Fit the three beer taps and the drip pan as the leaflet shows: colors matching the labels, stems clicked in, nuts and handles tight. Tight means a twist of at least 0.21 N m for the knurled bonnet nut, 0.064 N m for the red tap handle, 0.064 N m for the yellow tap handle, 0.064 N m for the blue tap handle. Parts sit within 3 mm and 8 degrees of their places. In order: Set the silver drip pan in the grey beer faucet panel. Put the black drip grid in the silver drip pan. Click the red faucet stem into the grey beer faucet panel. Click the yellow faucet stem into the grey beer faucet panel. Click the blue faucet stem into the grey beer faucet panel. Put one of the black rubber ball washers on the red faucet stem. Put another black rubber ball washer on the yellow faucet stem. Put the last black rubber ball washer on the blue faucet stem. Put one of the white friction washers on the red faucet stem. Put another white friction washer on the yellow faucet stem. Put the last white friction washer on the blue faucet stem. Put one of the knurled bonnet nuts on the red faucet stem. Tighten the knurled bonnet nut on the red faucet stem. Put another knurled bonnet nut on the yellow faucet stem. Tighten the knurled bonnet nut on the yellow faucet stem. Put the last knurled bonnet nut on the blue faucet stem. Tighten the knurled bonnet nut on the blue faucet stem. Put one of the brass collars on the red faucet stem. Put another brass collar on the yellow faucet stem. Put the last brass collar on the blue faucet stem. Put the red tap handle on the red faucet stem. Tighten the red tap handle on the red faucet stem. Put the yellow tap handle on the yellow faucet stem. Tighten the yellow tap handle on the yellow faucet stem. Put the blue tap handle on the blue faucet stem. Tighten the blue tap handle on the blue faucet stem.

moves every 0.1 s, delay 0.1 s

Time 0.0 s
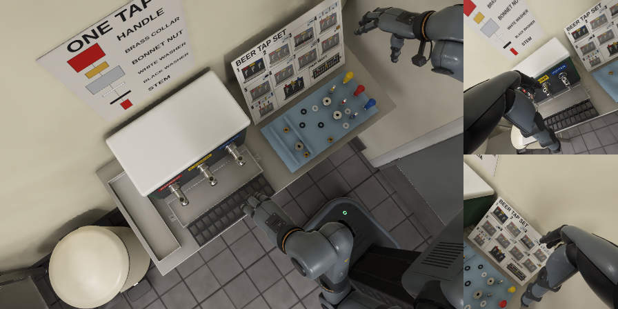C579 R596723367500600499430501571096t517487622i529606624m506607625r482607621e682731334 L525738256500600499570500429096t517513622i529394623m506393625r482393621e574762201

hold
B500500502
B500500509
B500500519
B500500530
R498500499 B500500538
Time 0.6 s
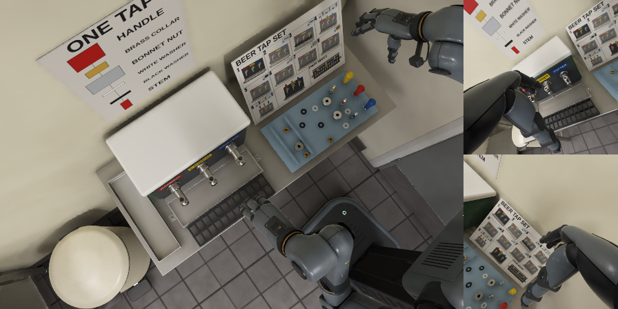C579 R592723365500600499428500570096t517487622i529606624m506607625r482607621e679731335 L524737253499600499572500431096t517513622i529394623m506393625r482393621e575762200

L499500498 B500500546
R499499499 L499500498 B500500553
R500499499 B500500560
B500500565
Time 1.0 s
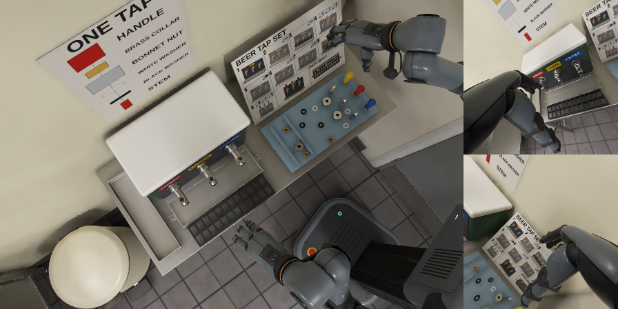C579 R573723357500600499419501559096t517487622i529606624m506607625r482607621e663730338 L521738236500600499581500441096t517513622i529394623m506393625r482393621e578762190

R499500499 B500500570
B500500575
L500500499 B500500579
B500500582
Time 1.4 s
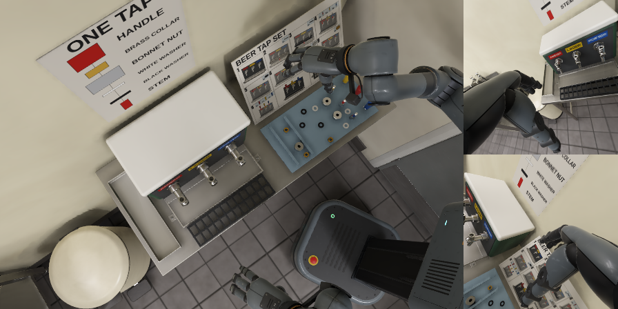C579 R546723338500600500409501541096t517487622i529606624m506607625r482607621e638730339 L520738210500600499591500459096t517513622i529394623m506393625r482393621e586762177

B500500582
B500500582
B500500581
B500500579
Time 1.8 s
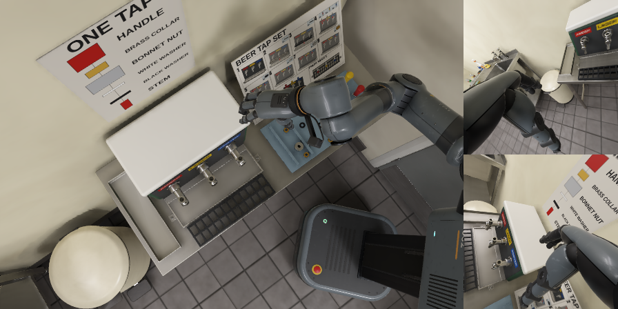C579 R520723310501600500402501518096t517487622i529606624m506607625r482607621e609730334 L526738179500600499598500482096t517513622i529394623m506393625r482393621e598762163

B500500576
B500500571
B500500566
B500500560
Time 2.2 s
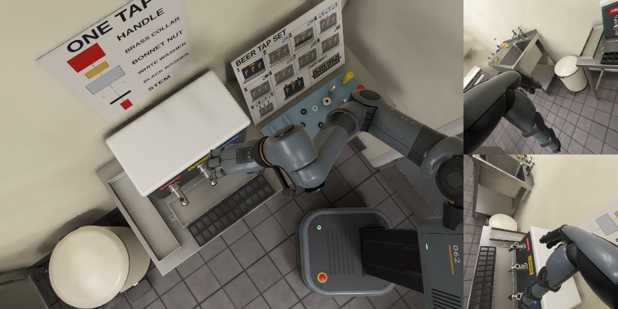C579 R503723279501600500400501495096t517487622i529606623m506607625r482607621e584730322 L539738152500600499600500505096t517513622i529394623m506393625r482393621e613762154

B500500553
R501500501 L500500501 B500500545
B500500537
B500500528
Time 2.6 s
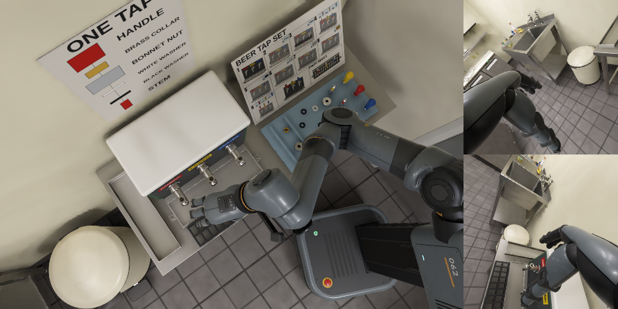C579 R495723254501600500402501478096t517487622i529606623m506607625r482607621e568730311 L552738136500600499598500522096t517513622i529394623m506393625r482393621e624762149

R500500502 B500500519
B500500510
R500500502 L499499502 B502500503
B510500500
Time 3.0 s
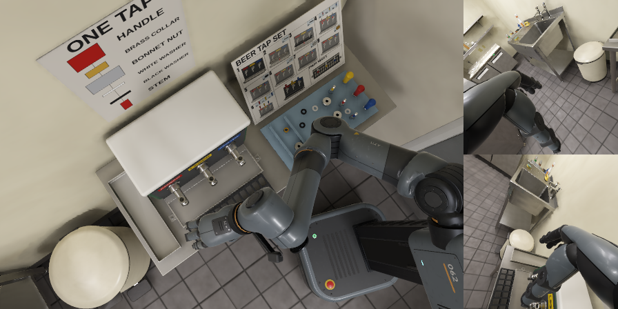C579 R494723245501600500404501472096t517487622i529606623m506607625r482607621e563730306 L557738130500600499596500528096t517513622i529394623m506393625r482393621e629762148

B520500499
B531500498
B540500498
B549500498
